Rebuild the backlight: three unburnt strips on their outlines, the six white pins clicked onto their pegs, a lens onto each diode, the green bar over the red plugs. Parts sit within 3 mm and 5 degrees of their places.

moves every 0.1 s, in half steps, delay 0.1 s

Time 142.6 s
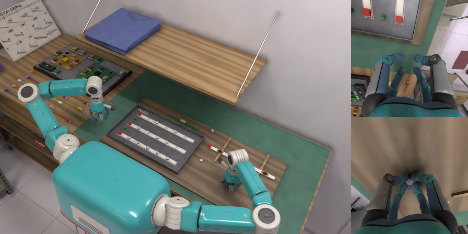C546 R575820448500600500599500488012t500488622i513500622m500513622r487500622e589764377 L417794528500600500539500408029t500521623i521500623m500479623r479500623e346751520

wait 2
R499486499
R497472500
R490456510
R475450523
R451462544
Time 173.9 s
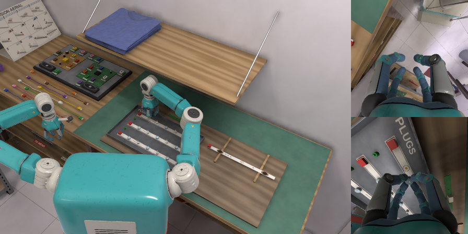C546 R476810554500600500598500478012t500486622i513500622m500512622r487500622e527768504 L369794498500600500579500439029t500521623i521500623m500479623r479500623e312751456

R494498500
hold
hold
hold
R500512500
R501528501
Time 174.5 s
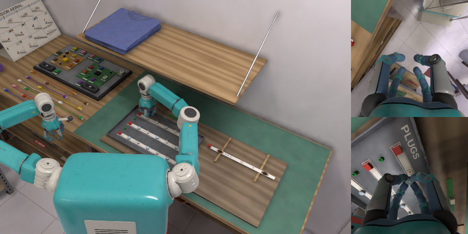C546 R475811554500600500598500478012t500486622i513500622m500512622r487500622e526768504 L369794498500600500579500439029t500521623i521500623m500479623r479500623e312751456

R500532500
R501524499t500506497i490500495m500491495r509500495
R500512497t500502499i497500499m500497499r503500499
R501506499t500499500i501500500m500501500r499500500
R500502500t500498500i502500500m500502500r498500500
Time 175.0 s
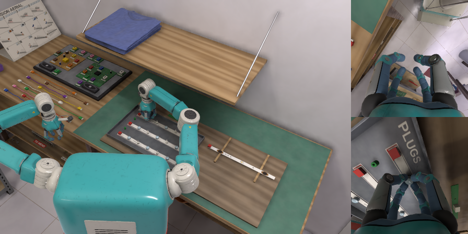C546 R475817554500600500598500478013t500486623i513500623m500513623r487500623e527772504 L369794498500600500579500439029t500521623i521500623m500479623r479500623e312751456

Rt500498500i502500500m500502500r498500500
hold
R500492497
R500484497i501500500m500502500r498500500
R501478499t500503500i497500500m500496500r503500500
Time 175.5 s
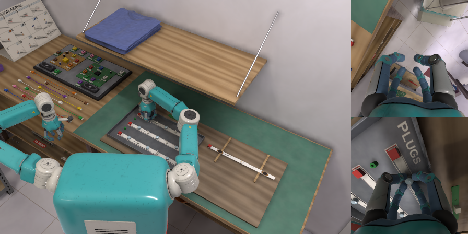C546 R475817555500600500598500478018t500484623i516500623m500515623r485500623e527771504 L369794498500600500579500439029t500521623i521500623m500479623r479500623e312751456

R501482499t500504500i496500500
R499488499
R499494499t500504500i495500500m500495500r504500500
R499500499t500504500i495500500m500495500r504500500
Rt500504500m500495500r504500500
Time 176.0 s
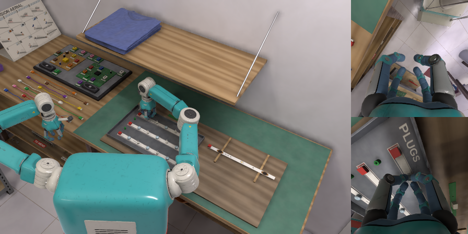C546 R475815555500600500598500478008t500489623i511500623m500510623r488500623e526770504 L369794498500600500579500439029t500521623i521500623m500479623r479500623e312751456

R501502499t500504500i495500500m500495500r505500500
R500504497t500504500i495500500m500495500r505500500
R500510497t500504501i494500500r505500500
R499514499t500505500i498500499m500498499r506500499
R499518499t500502498i494500496m500493496r505500497
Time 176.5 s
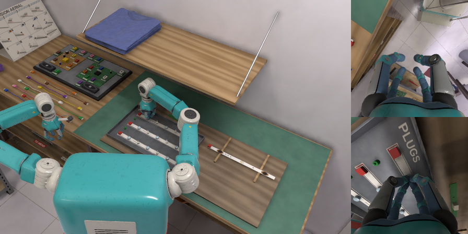C546 R475816555500600501598500478001t500493624i508500625m500507625r491500625e527771504 L369794498500600500579500439029t500521623i521500623m500479623r479500623e312751456

R499520499t500506495i489500493m500488493r510500493
hold
hold
hold
R499506499r510500495
R501492499t500505497
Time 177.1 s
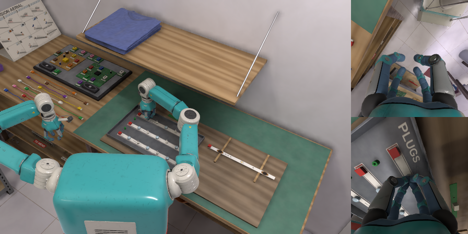C546 R475816555500600501598500478001t500493623i508500624m500507624r492500623e527771504 L369794498500600500579500439029t500521623i521500623m500479623r479500623e312751456

R514470498t500499499i496500497m500496497r503500498
R531454495t500488501i509500500m500510500r490500500
R545464493t500481501i518500500m500519500r482500500
R551486493t500483501i518500500m500519500r482500500
R541496494
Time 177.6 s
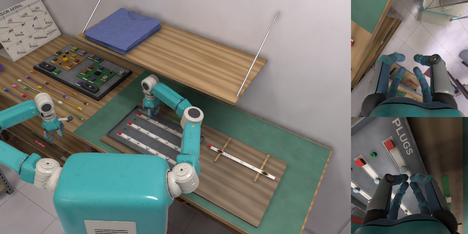C546 R482810554500600500598500478023t500480623i517500623m500516623r482500623e534768503 L369794498500600500579500439029t500521623i521500623m500479623r479500623e312751456

R526496495
hold
hold
hold
hold
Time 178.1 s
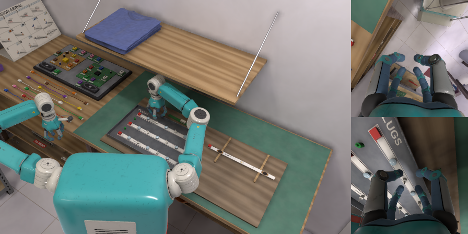C546 R487810553500600500598500478040t500473623i527500623m500527623r473500623e537768502 L369794498500600500580500439029t500521623i521500623m500479623r479500623e312751456

Rt500493502i510500502m500507502r490500503
Rt500478504i532500503m500521504r468500503
Rt500466502i553500495m500536502r445500494
Rt500463498i557500485m500539498r443500484
Rt500474496i541500482
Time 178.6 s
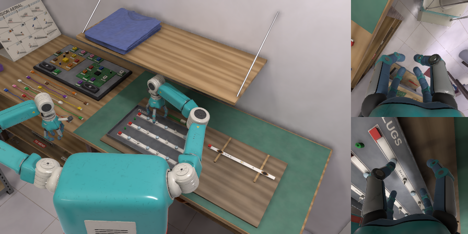C546 R487810553500600500598500478104t500441627i574500622m500558627r425500622e537768502 L369794498500600500579500439029t500521623i521500623m500479623r479500623e312751456

Rr480500488
Ri509500493r491500493
Rm500502499
R503496497t500504500m500497499
R511498497500502500500t500512500m500489500
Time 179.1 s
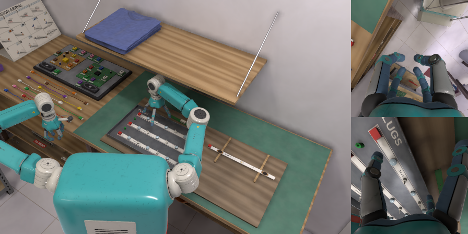C546 R487810553500600500598500478126t500429624i596500609m500571624r404500609e538768502 L369794498500600500579500439029t500521623i521500623m500479623r479500623e312751456

R523498498500506500500
R538498494500512500500t500510499m500490499
R553498491500518500500t500507499m500490499
R568498490500522500500m500490499
R579498491500524500500t500505500m500488500
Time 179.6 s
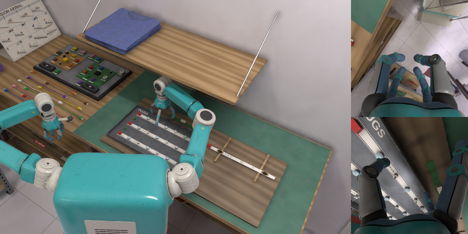C546 R498810552500600500594500466097t500444623i596500609m500554623r404500608e547768500 L369794498500600500579500439029t500521623i521500623m500479623r479500623e312751456

R587498489500526500500t500506500m500488500
R585500491500526500500t500507500m500487500
R577500491500524500500t500508500m500488500
R564498492500520500500t500508500m500488500
R545496493500514500500t500507500m500488500
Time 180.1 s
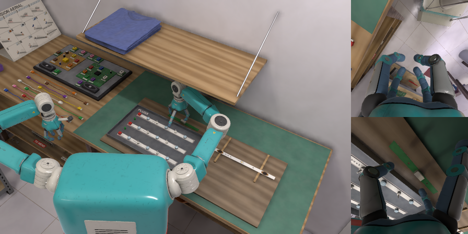C546 R519810550500600500584500446069t500454623i596500609m500537623r404500608e562769492 L369794498500600500579500439029t500521623i521500623m500479623r479500623e312751456

R528498495500510500500t500509500m500493500
R514498498t500512500m500495500
Rt500512500m500496500
Rt500503500m500498500
Rt500503499i499500501m500491498r502500502
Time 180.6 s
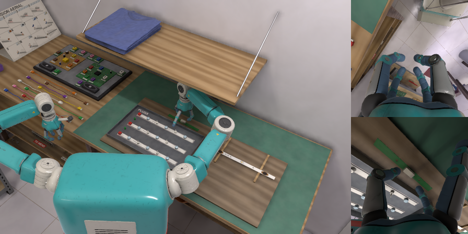C546 R523810550500600500582500442046t500469623i596500609m500528623r404500608e565769491 L369794498500600500580500439029t500521623i521500623m500479623r479500623e312751456

Rt500503500i501500500m500499500r499500500
Rt500504499m500497499r500500501
Rt500507499i497500502m500494498r503500503
Rt500500501i499500500m500501500r501500500
R499500499t500502499m500497499
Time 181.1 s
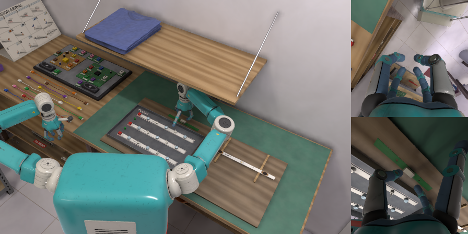C546 R523810550500600500582500442035t500474622i593500612m500522621r405500610e565769491 L369794498500600500579500439029t500521623i521500623m500479623r479500623e312751456

R497514500t500499501i502500498m500505502r498500498
R497530500i504500496
R499534499
R499530499t500503500m500497500
R499518499t500505500m500495500r498500498
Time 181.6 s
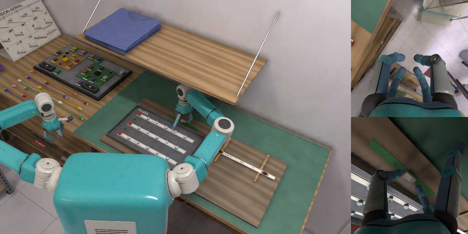C546 R523817550500600500582500442039t500473623i592500612m500526623r406500610e565772491 L369794498500600500579500439029t500521623i521500623m500479623r479500623e312751456

R499510499t500505500m500495500
R500506497t500505500m500495500
Rt500502499m500497499
Rt500506497i503500498m500491496r499500499
R500500500t500511495i500500499m500484493r501500501
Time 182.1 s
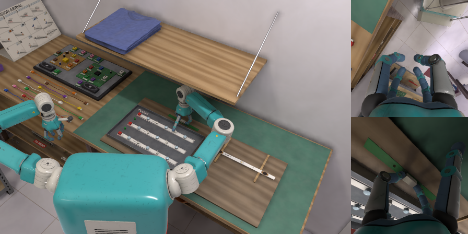C546 R523819550500600500582500443027t500479623i593500612m500520623r406500611e565773491 L369794498500600500579500439029t500521623i521500623m500479623r479500623e312751456

R500498500t500513494i497500502m500481491r504500503
Ri495500504r505500504
Ri495500504r506500504
Ri494500504r506500504
R500494497i494500504
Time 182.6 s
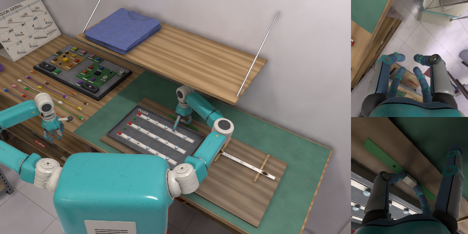C546 R523820550500600500582500442025t500480622i587500616m500518622r413500616e565773491 L369794498500600500579500439029t500521623i521500623m500479623r479500623e312751456

R500484497i494500504r505500503
R499472499i494500503r505500503
R493456498500508500500
R479448498500522500500i497500502r504500502
R439458497500542500500i496500502
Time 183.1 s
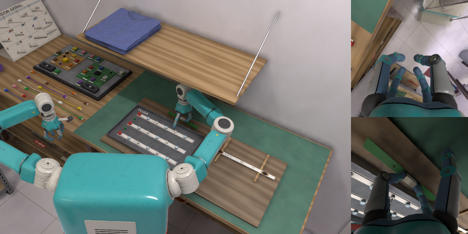C546 R521812550500600500577501437025t500480622i580500620m500518622r419500620e563769492 L369794498500600500580500439029t500521623i521500623m500479623r479500623e312751456

R401476495499558499500
R383486493499564499500i499500500r503500501
R380488493500566500500i499500500
R383492493500568500500
R380496493500568500500
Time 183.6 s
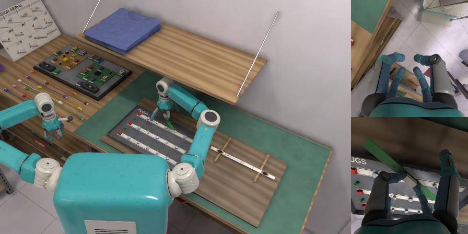C546 R492808548500600500531500405025t500480622i576500621m500518622r424500621e544768501 L369794498500600500580500439029t500521623i521500623m500479623r479500623e312751456

R380498493500566500500
R380496493501566501500
R383496493503568500500
R386498493500566500500
R403500493500556500500
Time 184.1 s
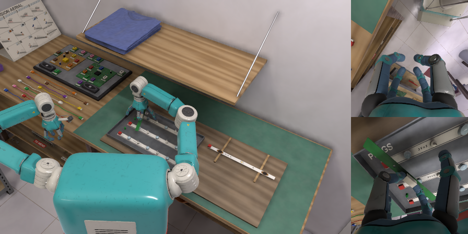C546 R460808547500600500470500405025t500480622i576500621m500518622r424500621e517766504 L369794498500600500579500439029t500521623i521500623m500479623r479500623e312751456

R422502494500544500500
R452508496501532501500
R475512497501520501500
R492508500
R497502500500502500500
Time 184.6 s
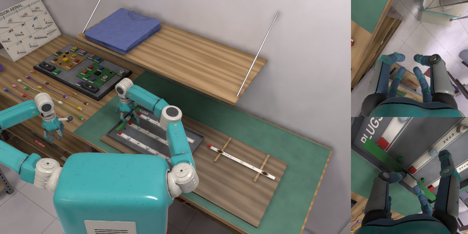C546 R448811546500600500447500415025t500480622i576500621m500518622r424500621e505766503 L369794498500600500579500439029t500521623i521500623m500479623r479500623e312751456

hold
hold
hold
R509498492
R514500486
R512506489
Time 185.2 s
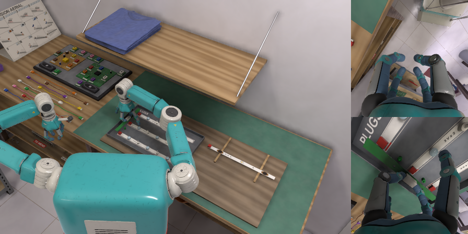C546 R449811545500600500446500416025t500480622i576500621m500518622r424500621e508767503 L369794498500600500579500439029t500521623i521500623m500479623r479500623e312751456

R506512494
R501512499
R500508500
R499504499
R500504497
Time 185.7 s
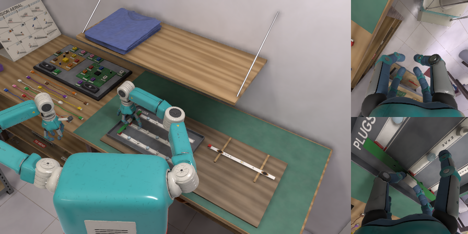C546 R450814545500600500446500416025t500480622i576500621m500518622r424500621e509769503 L369794498500600500580500439029t500521623i521500623m500479623r479500623e312751456

R500506497
R500510497
R499508499
R499512499
R499516499
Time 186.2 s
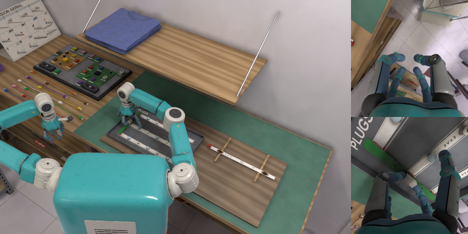C546 R450816545500600500446500416025t500480622i576500621m500518622r424500621e509769503 L369794498500600500580500439029t500521623i521500623m500479623r479500623e312751456

R500522500
R500526500
R499528499
R499530499
hold
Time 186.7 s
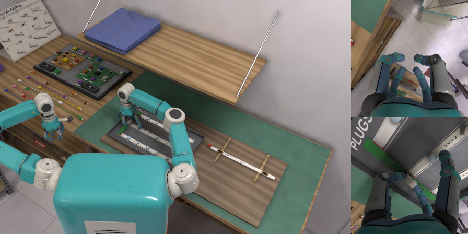C546 R450816545500600501446501416025t500480621i576500621m500518621r424500621e510770503 L369794498500600500579500439029t500521623i521500623m500479623r479500623e312751456

R500530500
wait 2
R500520500t500506498m500491497
R500512500t500499500m500499500
R499504499t500498500m500501500
R499494499t500497500m500503500
R500482500t500496500m500504500
